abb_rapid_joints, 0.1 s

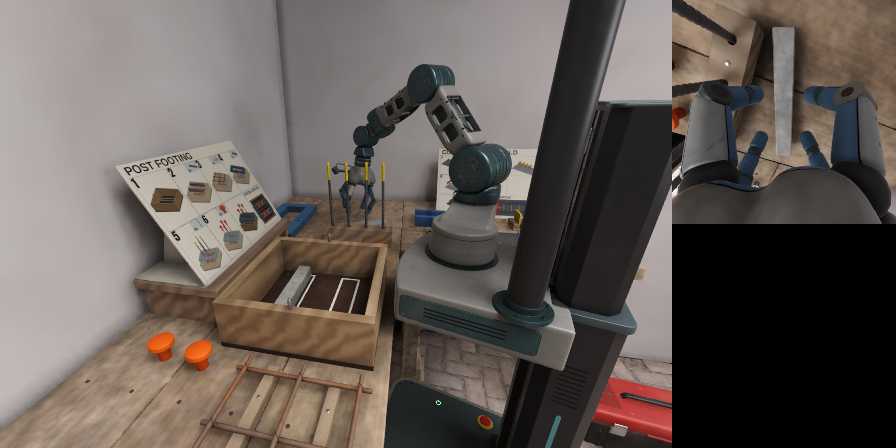R joints 91 -66 33 96 -10 47 81, 470 -308 99, 11 8 -99, -14 -99 -10, 77, tips 0 -48 157, 48 0 157, 0 48 157, -48 0 157. Torso joints 595. Base. Camera 3 673 470, 46 -81 -37, -87 -48 -3
MoveAbsJ [91.0,-66.0,32.6,96.1,-10.2,47.0,80.9], vmax, fine, tool0;
g_MoveTo 77.0;
Set_thumb [0.0,-48.4,157.4];
Set_index [47.7,0.0,157.4];
Set_middle [0.0,47.6,157.3];
Set_ring [-47.9,0.0,157.0];
Set_torso [595.2];
Set_base [0.0,0.0,0.0];

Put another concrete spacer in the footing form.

MoveAbsJ [93.5,-69.0,34.4,94.8,-10.0,46.2,81.2], vmax, fine, tool0;
g_MoveTo 77.3;
Set_thumb [0.0,-48.8,157.3];
Set_index [47.6,0.0,157.4];
Set_ring [-48.2,0.0,157.0];
Set_torso [596.2];
Set_base [0.1,0.0,0.0];
